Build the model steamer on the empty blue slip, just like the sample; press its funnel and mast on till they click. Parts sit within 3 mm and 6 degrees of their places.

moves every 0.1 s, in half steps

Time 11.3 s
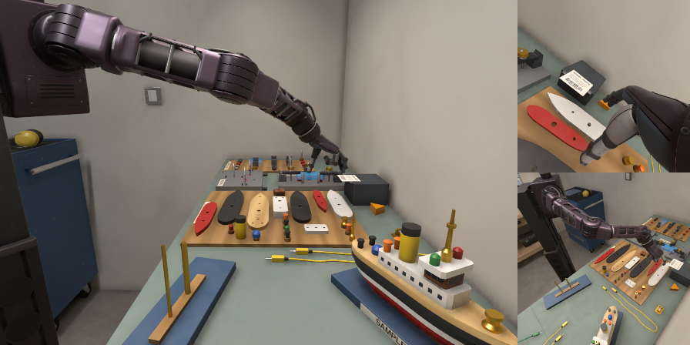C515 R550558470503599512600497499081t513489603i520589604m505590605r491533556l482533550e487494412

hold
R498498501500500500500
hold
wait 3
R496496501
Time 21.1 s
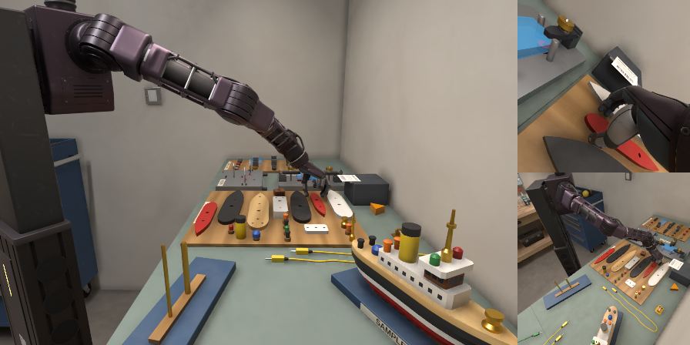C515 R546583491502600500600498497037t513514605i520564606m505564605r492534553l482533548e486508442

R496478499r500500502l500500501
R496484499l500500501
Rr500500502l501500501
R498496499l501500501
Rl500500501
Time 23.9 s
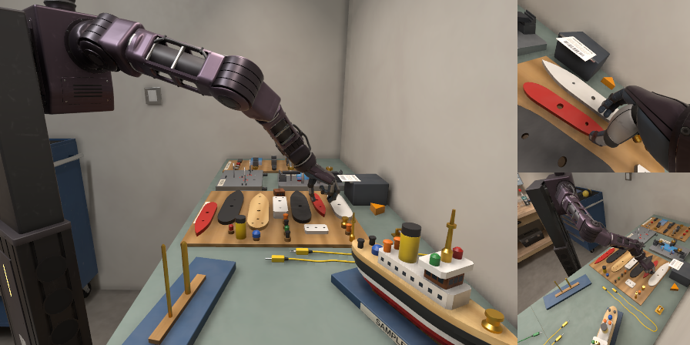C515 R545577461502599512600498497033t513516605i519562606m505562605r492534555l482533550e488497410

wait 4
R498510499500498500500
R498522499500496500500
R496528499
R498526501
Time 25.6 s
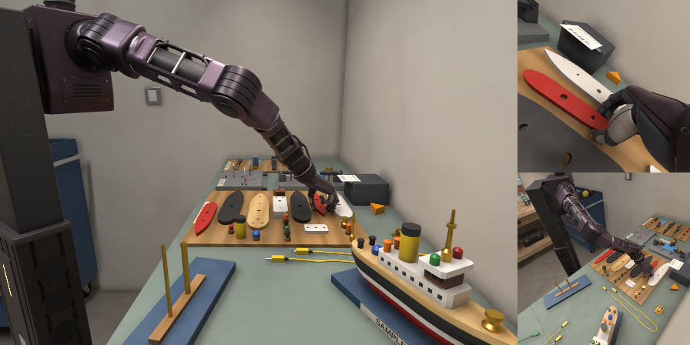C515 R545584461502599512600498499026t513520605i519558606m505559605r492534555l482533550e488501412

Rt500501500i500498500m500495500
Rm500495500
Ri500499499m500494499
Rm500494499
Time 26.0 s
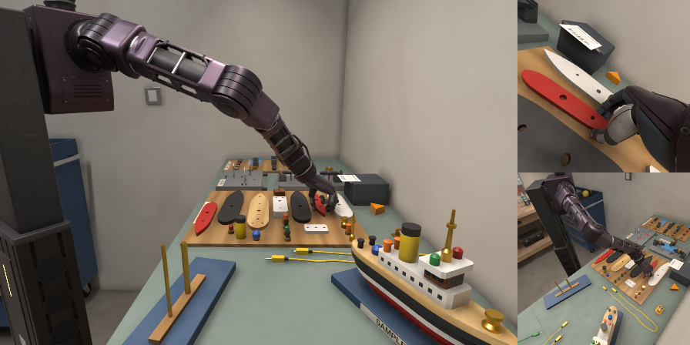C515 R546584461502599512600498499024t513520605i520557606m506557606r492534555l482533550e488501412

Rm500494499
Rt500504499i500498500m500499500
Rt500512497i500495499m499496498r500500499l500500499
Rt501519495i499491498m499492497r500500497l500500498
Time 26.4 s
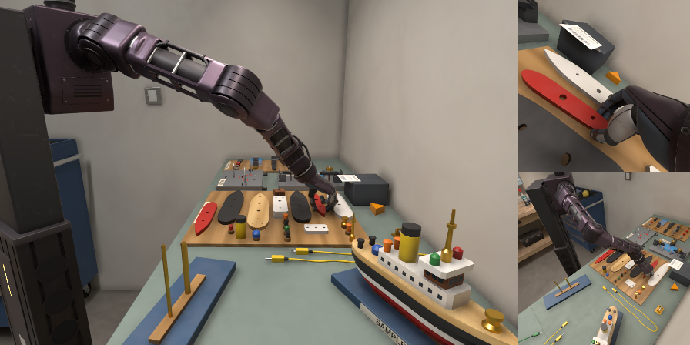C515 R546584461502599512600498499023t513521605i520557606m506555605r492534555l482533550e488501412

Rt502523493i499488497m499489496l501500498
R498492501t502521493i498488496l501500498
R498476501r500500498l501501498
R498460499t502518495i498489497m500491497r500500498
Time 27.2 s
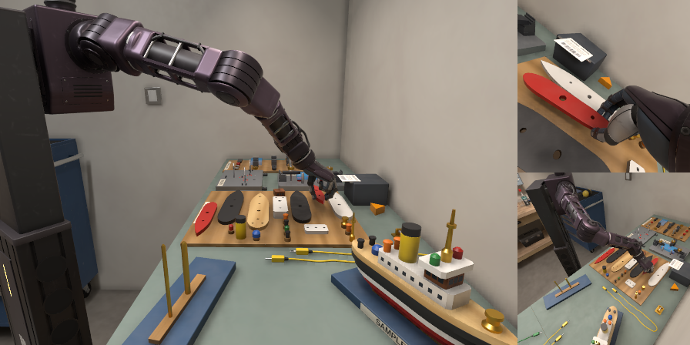C515 R544573458502599513600498498021t513522605i519556605m505554605r492534550l482533545e488493405

R464446433504510499500t501517495i499491497r499501498l500501498
R459448427504510499500t502519494i499490497m499492497
R460448425504510499500t502521493i499489496m499491496
R460448423504512501500t502522492m500490496r500501499l500501499
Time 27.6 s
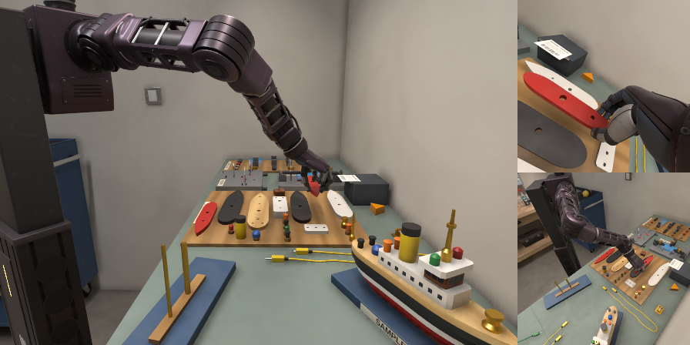C515 R537562444504599515600497490020t513522605i519556605m505554605r491535548l482534543e484481391

R460448423504512501500t502522493i499488497
R460448425504510501500r500501499e460438446
R460450425504510501500
R460450425504510499500
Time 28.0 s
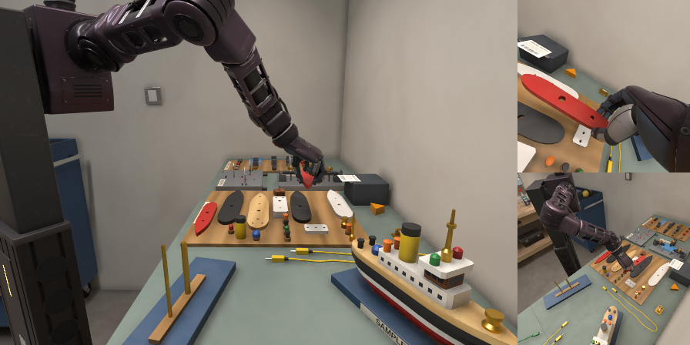C515 R529552429505598518598498483020t513522605i520556606m506554605r491536547l482535542e475467380

R461450428504512499500
R466456438502510501500t502519494i499490497m499492497r500501500
R474464453502508501500t501517495i499491497m499493497
R484478470t501516496m499493498
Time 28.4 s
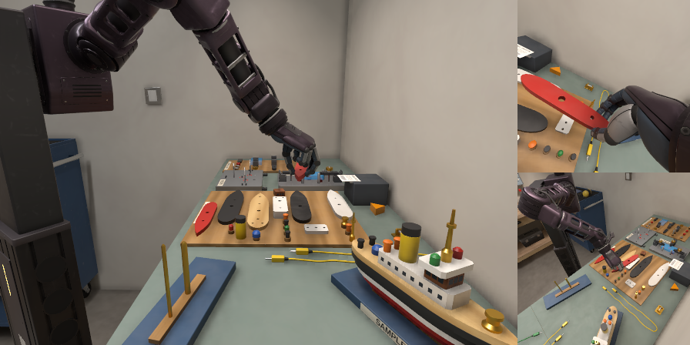C515 R522543415507598520597498476020t513522605i520556606m506554605r492536547l482535542e465456372

R491490487
Ri498492498
hold
hold
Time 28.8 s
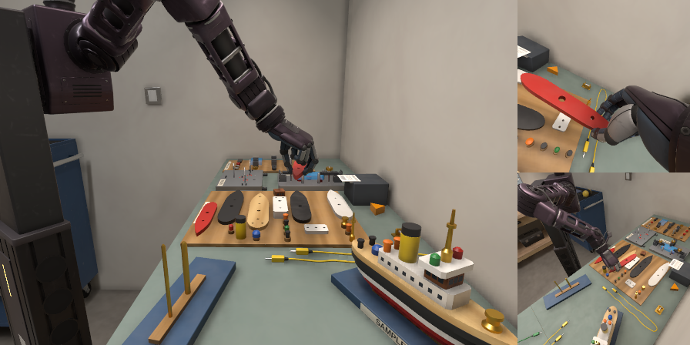C515 R521542413507598520597498475021t512522605i520556606m505554605r492536547l482535542e464455371

hold
hold
R499500504
R500500506
hold
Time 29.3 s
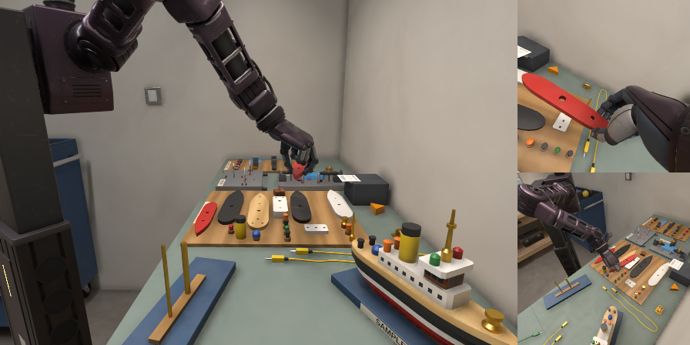C515 R522542414507598520597498475021t512522605i519556606m505554605r492536547l482535542e464455372

hold
hold
hold
Rt503516495 B495500500
B487501500
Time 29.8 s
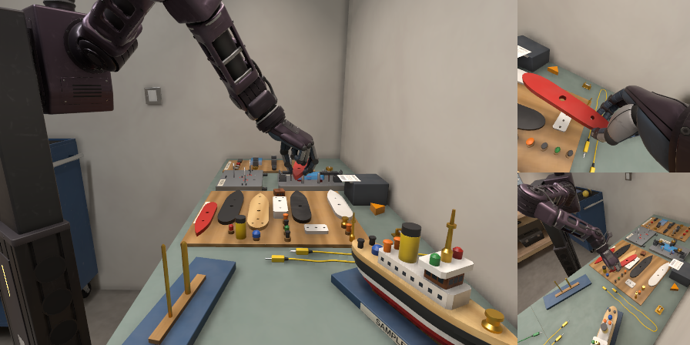C515 R521542414507598520597498475021t513522605i519556606m505554605r492536547l482535542e464455371

R496498499 B477502500
B469503499
B461504499
B453505499
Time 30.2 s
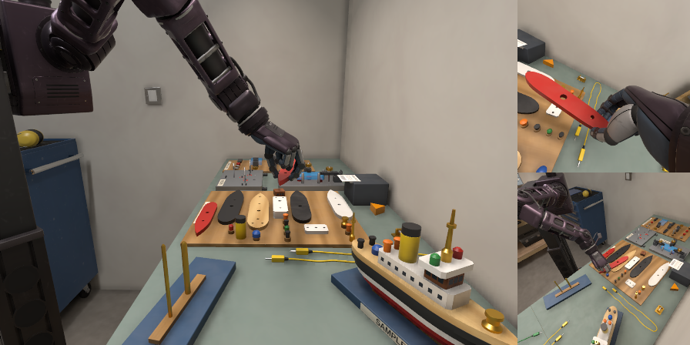C515 R511542402507598520597498475021t514522605i519556606m505554605r492536547l482535542e455455361

B447505499
Rt500516496 B443505498
B440505498
B437506499
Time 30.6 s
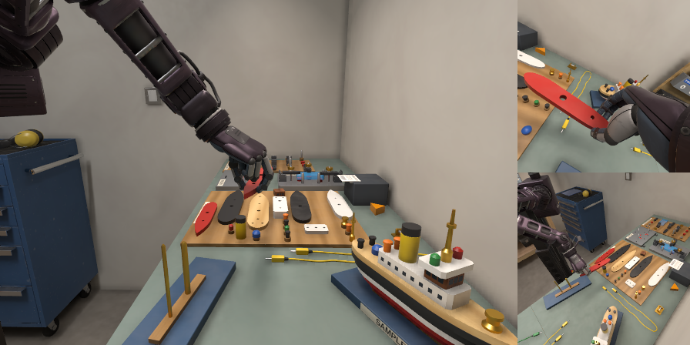C515 R494542382507598520597498475021t513522605i519556606m505554605r492536547l482535542e438455343

B437506499
B437506498
B439506498
B442505499
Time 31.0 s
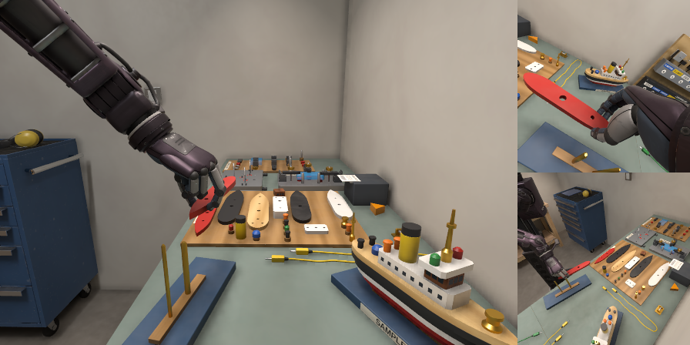C515 R475542361507598520597498474021t513522605i519556606m505554605r492536547l482535542e419455322

B447504499
B452504499
B459504499
B468503499
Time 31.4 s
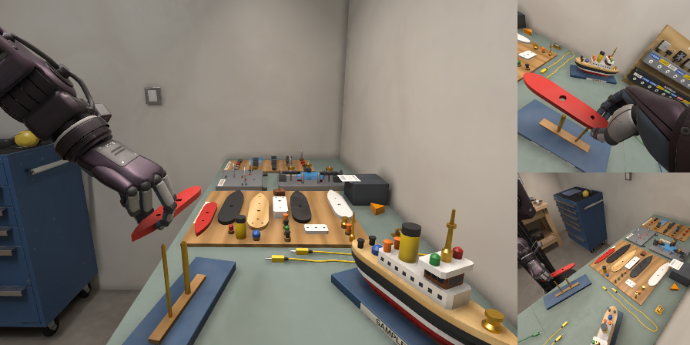C515 R461542346507598520597498474021t513522605i519556606m505554605r492536547l482535542e405455307

B476502499
B485502500
hold
hold
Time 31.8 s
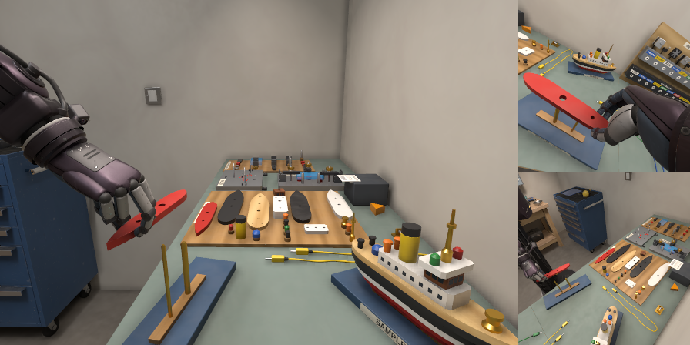C515 R457542342507598520597498474021t513522605i519556606m505554605r492536547l482535542e400455301

hold
hold
hold
hold
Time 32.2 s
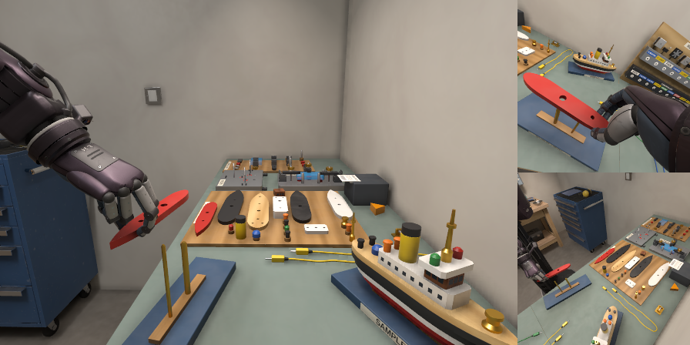C515 R458542343507598520597498474021t513522605i519556606m505554605r492536547l482535542e400455301

hold
hold
R517502505
R533506507500498500500
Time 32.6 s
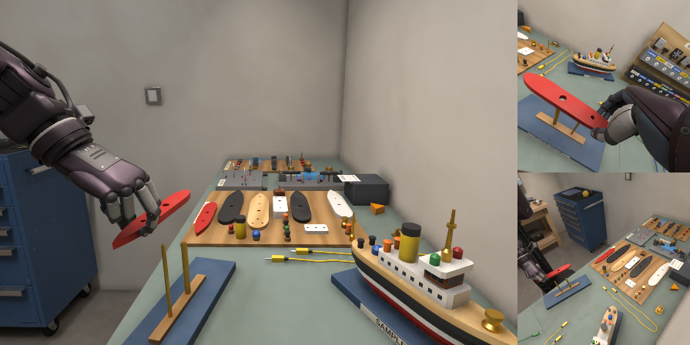C515 R460542343507598520597498474021t513522605i519556606m505554605r492536547l482535542e400455302

R542508508
R538508506
R523504507
hold
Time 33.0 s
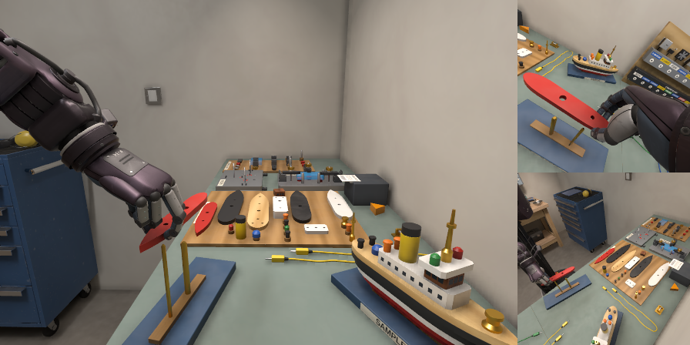C515 R466544344507598520597498475021t513522605i519556606m505554605r492536547l482535542e404458304

hold
hold
hold
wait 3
R492510506498500501500
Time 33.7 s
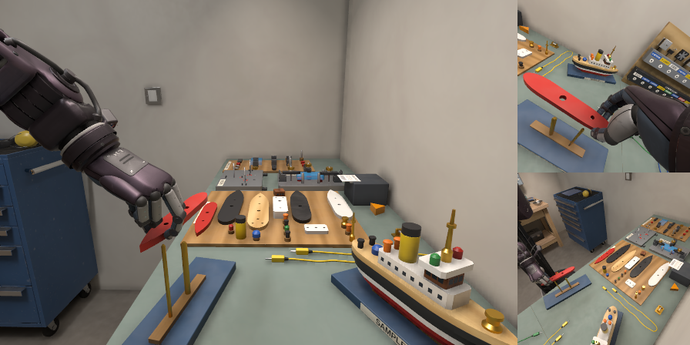C515 R466544344507598520597498475021t513522605i519556606m505554605r492536547l482535542e404458304

R485520508495500505500
R488524507
R493520504
R497516503
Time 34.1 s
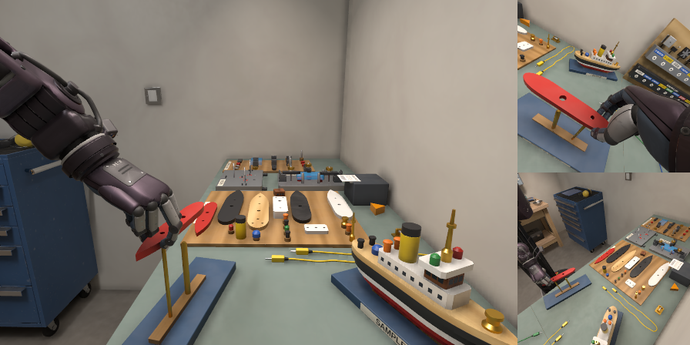C515 R464548345505598518597500475021t513522605i519556606m505554605r492536547l482535542e406460305

R499510502
R499506504
R496504505
R495502503
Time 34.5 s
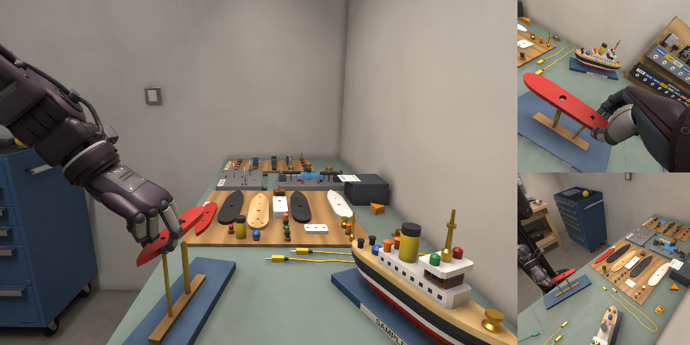C515 R464550345505598517597500475021t513522605i519556606m505554605r492536547l482535542e406461305

R496502499
R501502498
R502502501
Rt500515496i500491497
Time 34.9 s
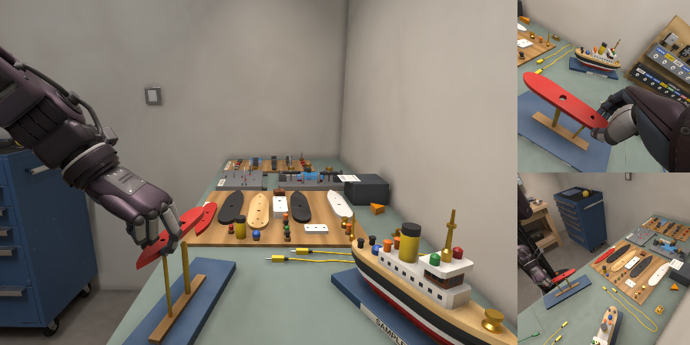C515 R464550345505598518597500475021t513522605i519556606m505554605r492536547l482535542e407461305

R496500505
R497500503
hold
hold
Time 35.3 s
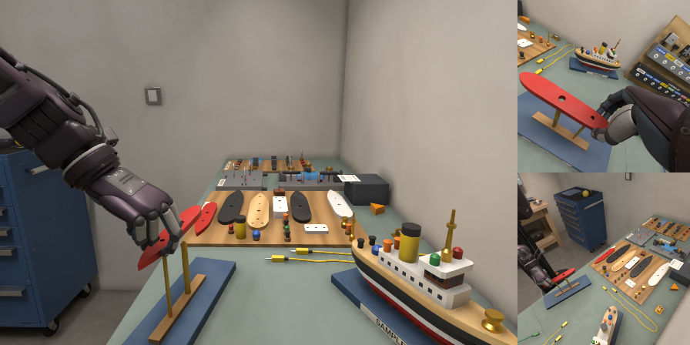C515 R464551345505598518597500475021t512522605i520556605m505554605r492536547l482535542e407461306

hold
R499502504497502503500
R499504504495506505500
R498506506492506506500
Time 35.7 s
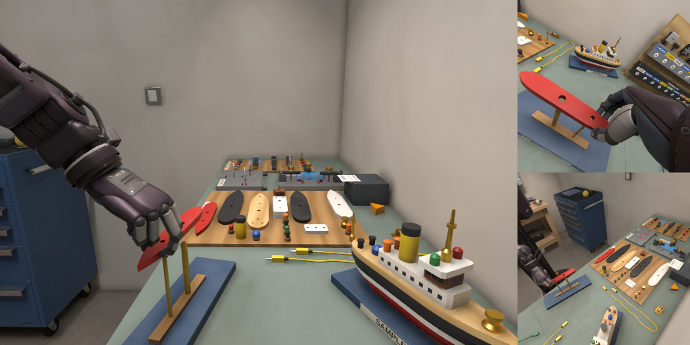C515 R464551345503599516596501473021t512522605i520556605m505554605r492536547l482535542e407462306

R498508506488502505500
R500510506484500504500t502516496
R500514506484500504500t502518495i498490498m499492497
R499522504489500503500t503520494i498489497m499491496
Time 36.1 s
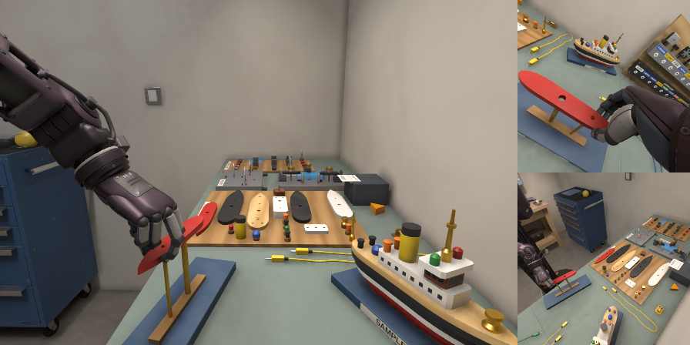C515 R464553345500600506596501472021t512522605i520556605m505554605r492536547l482535542e410464308

R499530504t503518494i498490497m500492496
R497536503t503520494m500491496
R499540502t502516495i499492497m500493497
R498550501502500499500t503518495i499491497m500492497
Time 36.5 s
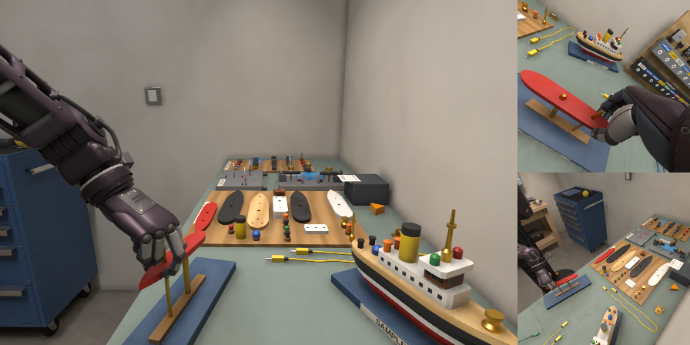C515 R464560345500600504596501472021t512522605i519556605m505554605r492536547l482535542e413469311

R498558501504500499500t503515496m500493498
R498562501506500500500t503517495m500493497
R499558502507500498500t502519494i499490497m499492496
R498550501509500496500t503521493i499489497m499490496
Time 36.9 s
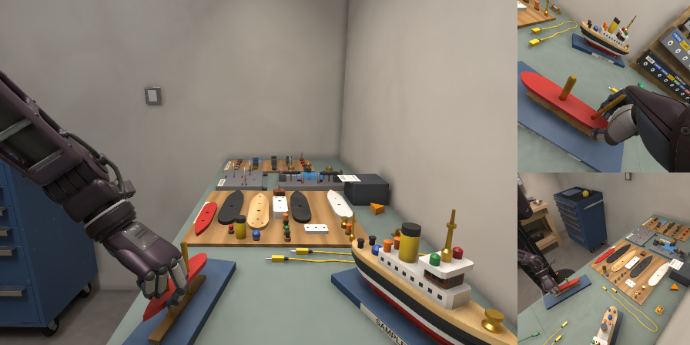C515 R464572345500600508596502472021t512522605i519556605m506554605r492536547l482535542e416475314

R498542501509500496500t503522493
R498532501509500496500t503515496i499492498m500493498
R498524501509500496500i499491498
R499512502
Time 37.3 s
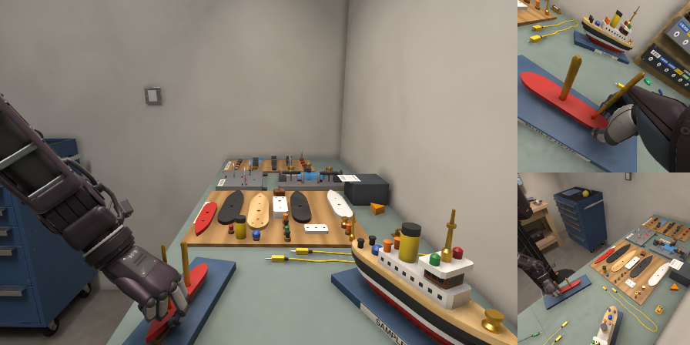C515 R464579345503599515596502472021t512522605i520556605m505554605r492536547l482535542e417479316

Rt503517495i499490497m500492497
Rt503520494i499489496m499491496
R499500504t503522493i498488496m499490496
hold
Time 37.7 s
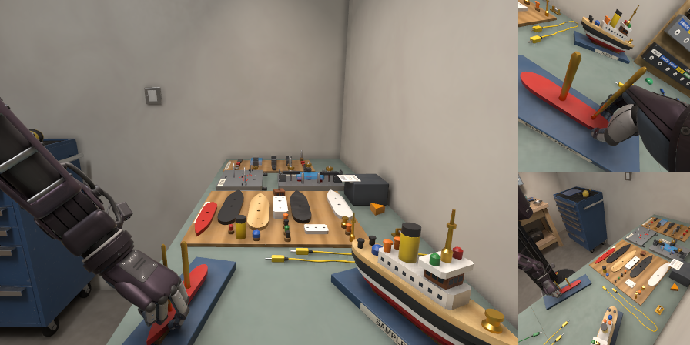C515 R464580345503599516596501472020t512522605i520556605m505554605r492536547l482535542e417480316

Rt502511497i499494498m500495498
Rt501500500i501500500m501500500
Rt500498500i501502500m501502500
Rt500496500i500504500m500504500
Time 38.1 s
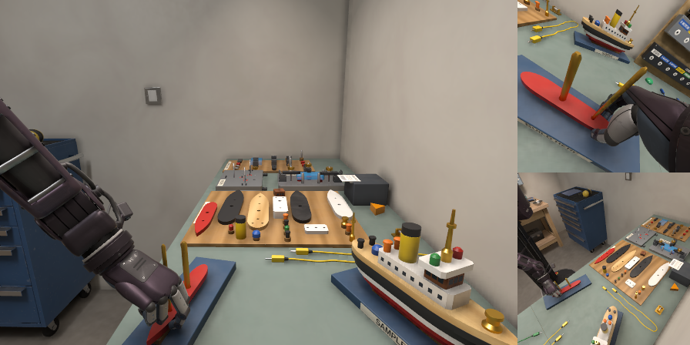C515 R464580345503599516596501472024t512520605i520557605m506555605r492536547l482535542e417480317

Rt501491500i500510500m500511500r500500501l500499501
Rt501488500i500513500m500514500r500500503l500499503
Rt500492500i500509500m500510500r500499503l500498505
Rr500498506l500500504
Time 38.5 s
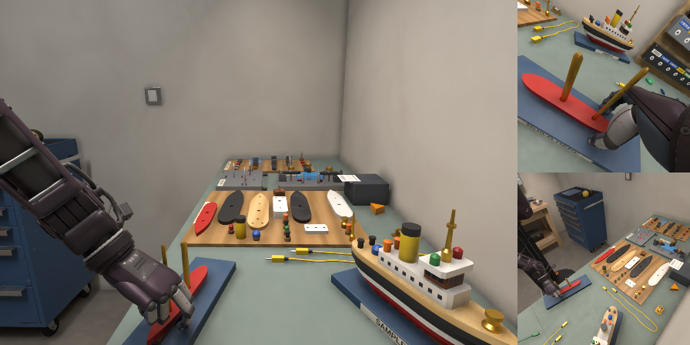C515 R464580345503599516596502472046t513510605i520569605m506568605r492536549l482534545e417480317

Rr500499503l500500502
Rr500500503l500500501
R498492501r500500502l500500501
R498478501
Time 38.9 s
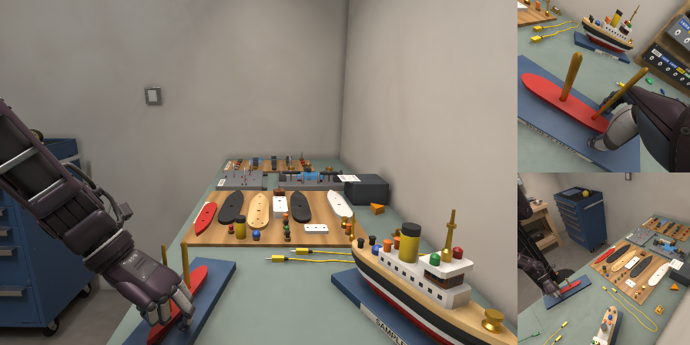C515 R464580345503599516596502472048t512509605i520570605m506569605r492535553l481534548e417480316

R498462501l500500501
R500448500r500499501l501499502
R499430504500498500500r500499501
R498408508
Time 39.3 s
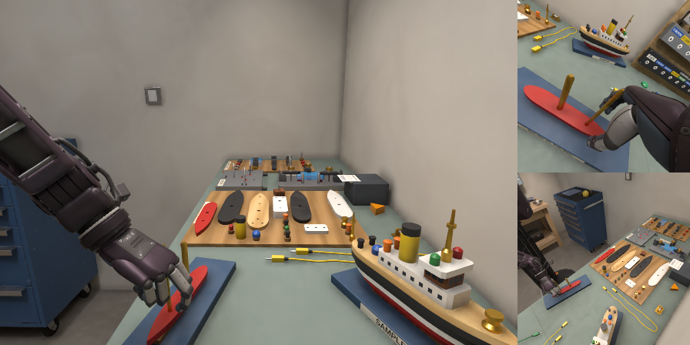C515 R464570345503599516596501473048t512509605i520570605m506569605r492534555l482533549e415473313

R497398526498496499500
R497408553498494499500
R497434582498492499500
R497466605500492500500
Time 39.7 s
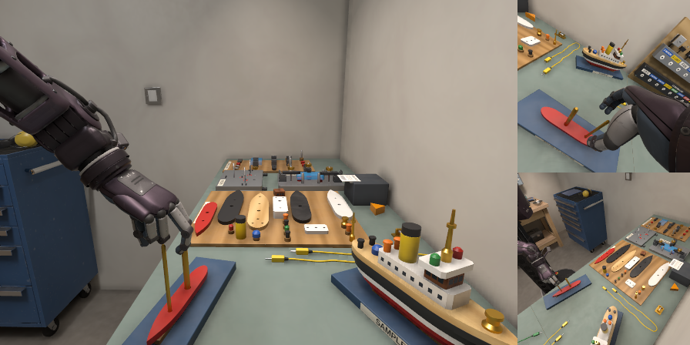C515 R464552354503599515597500476048t512509605i520570605m505569605r492534555l482533550e411465310

R496494617500492500500
R495508621498492499500
R495512621498492499500
R493514621498492499500
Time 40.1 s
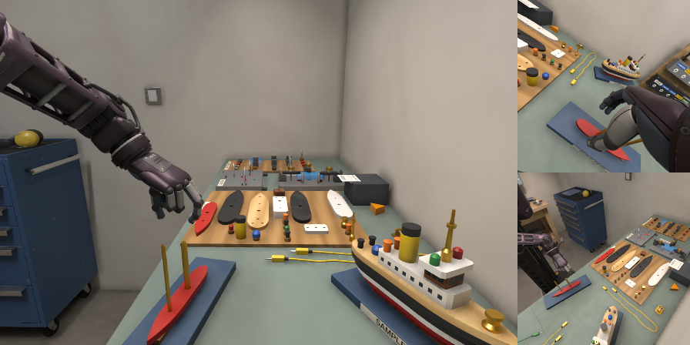C515 R463552378502599514598501482048t512509605i520570605m505569605r492534555l482533550e419478319

R493512619501492498500
R493512621501492498500
R495512619499492498500e525558588
R495512619499492498500
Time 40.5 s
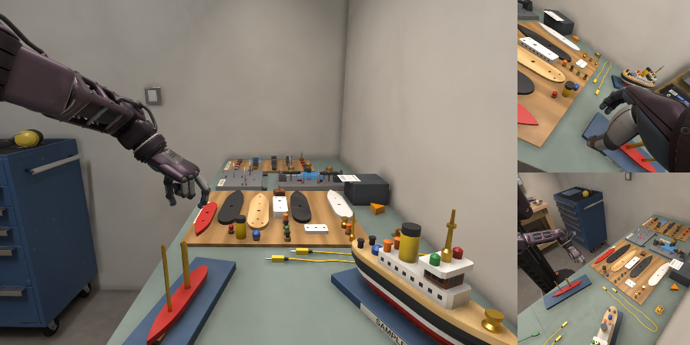C515 R462555401502599513599500487048t512509605i520570605m505569605r492534555l482533550e424491335

R493512619499492498500
R492514616498494499500
R493520614500494500500
R495534607501492498500
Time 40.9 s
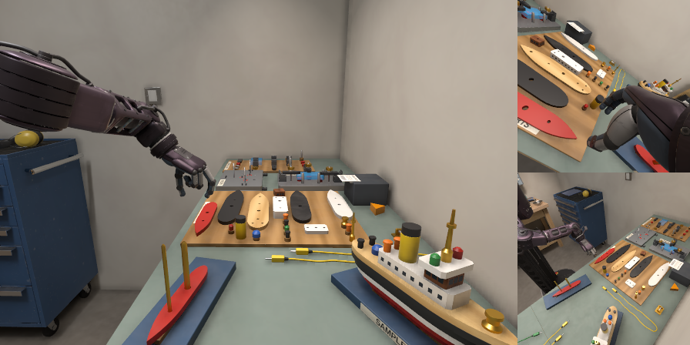C515 R461558425502599512600500492048t512509605i520570605m505569605r492534555l482533550e426501355

R494554586501492498500
R496574559499494498500e480536569
R497578532e481532546
R498564514501498498500
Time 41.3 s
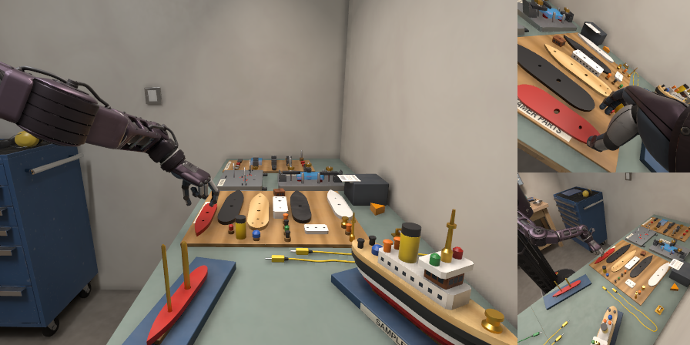C515 R461571438502599511600499496048t512509605i520570605m505569605r492534555l482533550e423508370

R498540501
R497518497
hold
hold
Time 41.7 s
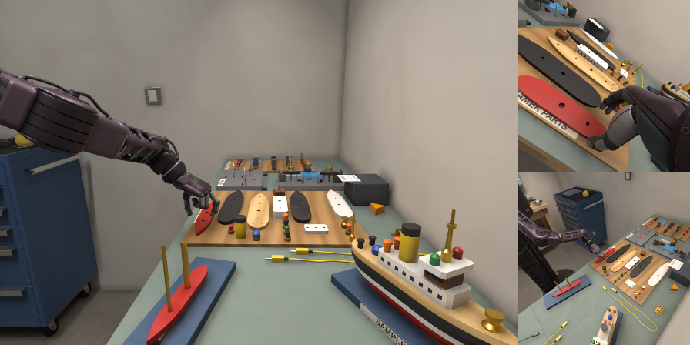C515 R461577439502599512600498496048t512509605i520570605m505569605r492534555l482533550e421511371

hold
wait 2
R497498497
hold
hold
